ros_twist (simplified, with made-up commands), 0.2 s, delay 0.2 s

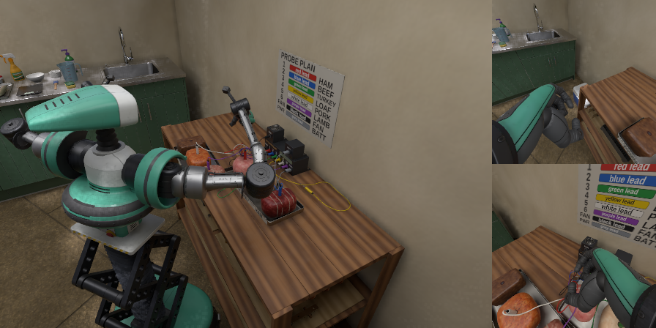R 542 -231 290, 18 55 -81, 93 -36 -3, 12, tips 17 28 106, 17 66 108, 6 44 74, -10 40 66, -21 39 59. L 512 374 272, 35 -47 -81, -77 -63 4, 12, tips 17 -28 107, 17 -66 107, 7 -44 74, -10 -40 66, -21 -39 59. Base. Camera -543 -738 905, 75 32 -57, 39 -92 0

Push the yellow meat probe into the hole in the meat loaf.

right_twist: {linear: {x: -0.002, y: -0.236, z: 0.004}, angular: {x: -0.08, y: 0.05, z: -0.17}}
right_gripper: {position: 0.011}
right_thumb: {thumb_x: 0.000, thumb_y: 0.000, thumb_z: 0.000}
right_index: {index_x: 0.000, index_y: 0.000, index_z: 0.000}
right_middle: {middle_x: 0.000, middle_y: 0.000, middle_z: 0.000}
right_ring: {ring_x: 0.000, ring_y: 0.000, ring_z: 0.000}
right_little: {little_x: 0.000, little_y: 0.000, little_z: 0.000}
left_twist: {linear: {x: 0.000, y: 0.000, z: 0.000}, angular: {x: 0.00, y: 0.00, z: 0.00}}
left_gripper: {position: 0.012}
left_thumb: {thumb_x: 0.000, thumb_y: 0.000, thumb_z: 0.000}
left_index: {index_x: 0.000, index_y: 0.000, index_z: 0.000}
left_middle: {middle_x: 0.000, middle_y: 0.000, middle_z: 0.000}
left_ring: {ring_x: 0.000, ring_y: 0.000, ring_z: 0.000}
left_little: {little_x: 0.000, little_y: 0.000, little_z: 0.000}
cmd_vel: {linear: {x: 0.000, y: 0.000}, angular: {z: 0.00}}
